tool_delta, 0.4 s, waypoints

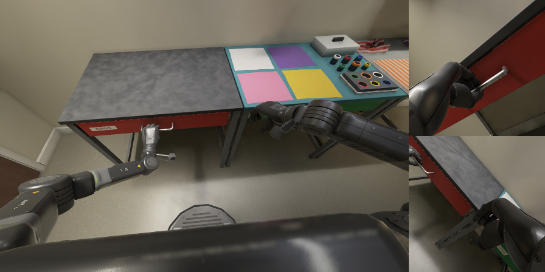R 199 459 351, -8 99 15, -45 -17 87, 30, tips 15 24 124, 21 69 125, 4 69 125, -12 69 122, -27 71 110. L -244 659 468, -8 64 76, 5 77 -64, 0, tips 16 -41 123, 23 -51 124, 4 -48 124, -12 -53 121, -28 -56 109. Base. Head -5 56. Camera 1412, 0 84 55, 100 0 0

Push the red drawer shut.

R500500500500500500501t500500500i500500500m500500500r499499499l500500500 L502495502500501499501t504468482i497514493m500503499r501501499l502506498 B500500500 E501500
